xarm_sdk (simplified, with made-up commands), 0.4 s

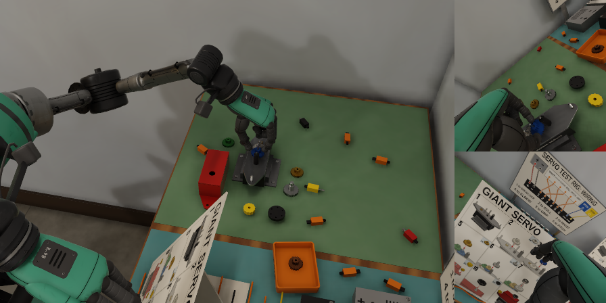R 486 -104 1053, 0 0 -100, 100 0 0, 96, tips 15 -12 123, 21 106 124, 4 106 125, -13 107 122, -28 104 102. L 617 387 875, 4 0 -100, -100 -1 -4, 10, tips 15 -29 124, 15 -63 125, 6 -44 73, -9 -40 66, -21 -39 59. Base. Camera 727 -358 1645, -16 67 -72, 98 22 -1
right.set_servo_cartesian([486.1, -103.9, 1052.8, -179.9, 0.0, 90.0])
right.set_gripper_position(850)
right.move_thumb(14.9, -12.0, 123.1)
right.move_index(21.1, 105.6, 124.2)
right.move_middle(3.9, 106.3, 125.3)
right.move_ring(-12.5, 106.7, 121.6)
right.move_little(-28.2, 104.3, 102.2)
left.set_servo_cartesian([617.0, 386.8, 874.8, -177.6, -0.1, -89.3])
left.set_gripper_position(90)
left.move_thumb(15.0, -28.6, 124.2)
left.move_index(15.1, -63.3, 125.3)
left.move_middle(6.2, -44.3, 73.4)
left.move_ring(-9.5, -40.0, 66.2)
left.move_little(-21.3, -39.0, 59.3)
base.move(0.0, 0.0, 0.0)

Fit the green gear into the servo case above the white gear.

right.set_servo_cartesian([486.1, -104.0, 1052.9, -180.0, 0.0, 90.0])
left.set_servo_cartesian([599.3, 401.9, 909.8, -177.5, -0.1, -89.3])
left.set_gripper_position(66)
left.move_thumb(15.0, -30.6, 124.3)
left.move_index(15.1, -62.5, 125.3)
left.move_middle(6.2, -43.2, 74.3)
left.move_ring(-9.5, -40.0, 66.3)
left.move_little(-20.5, -38.8, 59.3)
